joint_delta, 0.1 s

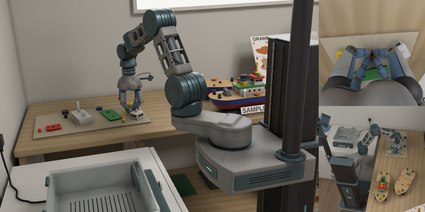R joints 44 26 25 100 0 55 -113, 317 -489 33, 0 0 -100, 73 68 0, 18, tips 0 -19 157, 19 0 157, 0 18 157, -19 0 158. Torso joints 576. Base. Camera 548 1013 557, -22 -92 -32, -97 25 -4

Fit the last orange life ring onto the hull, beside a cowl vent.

R500500500500500500500491t500504500i495500500m500495500r505500500 B500500500
